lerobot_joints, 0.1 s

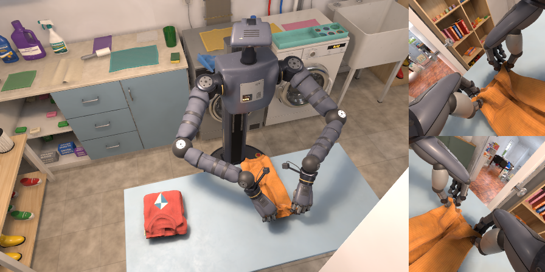R joints 69 37 -83 86 57 -44 36, 638 -100 55, 2 16 -99, 92 39 9, 1, tips 17 42 123, 20 59 126, 4 57 125, -13 52 122, -28 54 110. L joints 65 24 -76 81 52 -49 35, 642 13 56, 2 -16 -99, -89 45 -9, 1, tips 17 -43 122, 22 -59 126, 4 -59 125, -12 -53 122, -28 -54 109. Torso joints 670. Base. Camera 1121 -456 1237, -65 13 -75, 26 96 -6
{"right_j1.pos": 69.3, "right_j2.pos": 36.8, "right_j3.pos": -82.7, "right_j4.pos": 86.5, "right_j5.pos": 57.5, "right_j6.pos": -43.6, "right_j7.pos": 36.3, "right_grip.pos": 2, "right_thumb_x.pos": 16.8, "right_thumb_y.pos": 41.5, "right_thumb_z.pos": 122.6, "right_index_x.pos": 20.2, "right_index_y.pos": 59.0, "right_index_z.pos": 125.9, "right_middle_x.pos": 4.4, "right_middle_y.pos": 57.0, "right_middle_z.pos": 124.8, "right_ring_x.pos": -12.7, "right_ring_y.pos": 52.4, "right_ring_z.pos": 122.0, "right_little_x.pos": -28.0, "right_little_y.pos": 53.8, "right_little_z.pos": 109.6, "left_j1.pos": 65.5, "left_j2.pos": 24.4, "left_j3.pos": -76.0, "left_j4.pos": 80.5, "left_j5.pos": 51.9, "left_j6.pos": -49.0, "left_j7.pos": 35.0, "left_grip.pos": 1, "left_thumb_x.pos": 16.9, "left_thumb_y.pos": -43.1, "left_thumb_z.pos": 122.3, "left_index_x.pos": 21.7, "left_index_y.pos": -59.3, "left_index_z.pos": 125.8, "left_middle_x.pos": 3.9, "left_middle_y.pos": -58.6, "left_middle_z.pos": 125.4, "left_ring_x.pos": -12.3, "left_ring_y.pos": -52.7, "left_ring_z.pos": 122.2, "left_little_x.pos": -27.9, "left_little_y.pos": -54.2, "left_little_z.pos": 109.5, "t1.pos": 670.5, "forward.pos": 0.0, "left.pos": 0.0, "turn_left.pos": 0.0}

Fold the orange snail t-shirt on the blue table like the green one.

{"right_j1.pos": 69.3, "right_j2.pos": 39.1, "right_j3.pos": -81.9, "right_j4.pos": 91.2, "right_j5.pos": 54.8, "right_j6.pos": -44.6, "right_j7.pos": 39.4, "right_grip.pos": 0, "right_thumb_x.pos": 18.9, "right_thumb_y.pos": 66.5, "right_thumb_z.pos": 110.4, "right_index_x.pos": 19.7, "right_index_y.pos": 40.3, "right_index_z.pos": 118.5, "right_middle_x.pos": 4.9, "right_middle_y.pos": 49.3, "right_middle_z.pos": 121.5, "right_ring_x.pos": -12.6, "right_ring_y.pos": 51.7, "right_ring_z.pos": 121.7, "right_little_x.pos": -28.0, "right_little_y.pos": 53.8, "right_little_z.pos": 109.6, "left_j1.pos": 65.4, "left_j2.pos": 26.2, "left_j3.pos": -75.3, "left_j4.pos": 85.4, "left_j5.pos": 50.0, "left_j6.pos": -50.6, "left_j7.pos": 37.9, "left_grip.pos": 0, "left_thumb_x.pos": 18.3, "left_thumb_y.pos": -66.1, "left_thumb_z.pos": 110.9, "left_index_x.pos": 20.4, "left_index_y.pos": -41.3, "left_index_z.pos": 118.5, "left_middle_x.pos": 4.4, "left_middle_y.pos": -49.2, "left_middle_z.pos": 121.2, "left_ring_x.pos": -12.2, "left_ring_y.pos": -52.1, "left_ring_z.pos": 122.0, "left_little_x.pos": -27.8, "left_little_y.pos": -54.1, "left_little_z.pos": 109.5, "t1.pos": 670.5, "forward.pos": 0.0, "left.pos": 0.0, "turn_left.pos": 0.0}
